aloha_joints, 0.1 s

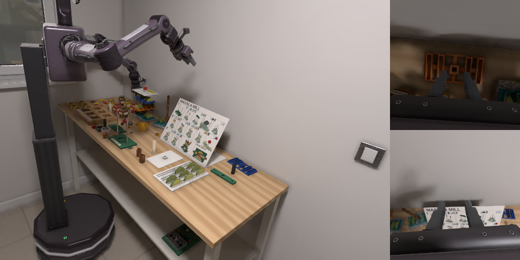R joints 97 75 -68 97 -66 0 96, 618 -364 528, 75 23 -62, 30 -96 0, 37. L joints 87 47 -126 69 -43 2 132, 582 401 87, 22 6 -97, 25 -97 0, 32. Torso joints 931. Base. Camera -32 -1524 721, 49 78 -40, 87 -49 10
[1.517, 0.825, -2.194, 1.196, -0.753, 0.041, 2.296, 0.29, 1.688, 1.317, -1.185, 1.698, -1.160, 0.004, 1.681, 0.34, 0.931, 0.000, 0.000, 0.000]

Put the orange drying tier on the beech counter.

[1.457, 0.802, -2.181, 1.144, -0.713, 0.044, 2.287, 0.29, 1.688, 1.319, -1.185, 1.700, -1.159, 0.005, 1.681, 0.34, 0.932, 0.000, 0.000, 0.000]
